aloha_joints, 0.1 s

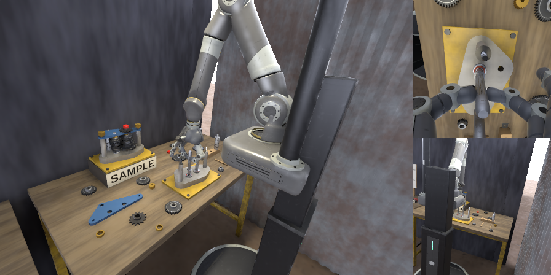R joints -8 25 4 142 -16 11 21, 391 65 139, 5 0 -100, 100 2 5, 11, tips 0 -20 157, 30 94 176, 0 15 160, -30 94 176. Torso joints 872. Base. Camera -158 665 589, 56 -74 -37, -77 -63 9
[-0.144, 0.441, 0.063, 2.486, -0.286, 0.198, 0.367, 0.07, 0.000, -0.020, 0.157, 0.030, 0.094, 0.176, 0.000, 0.015, 0.160, -0.030, 0.094, 0.176, 0.872, 0.000, 0.000, 0.000]

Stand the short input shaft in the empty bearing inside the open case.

[-0.156, 0.455, 0.053, 2.485, -0.284, 0.180, 0.378, 0.00, 0.000, -0.014, 0.154, 0.030, 0.094, 0.176, 0.000, 0.004, 0.154, -0.030, 0.094, 0.176, 0.872, 0.000, 0.000, 0.000]
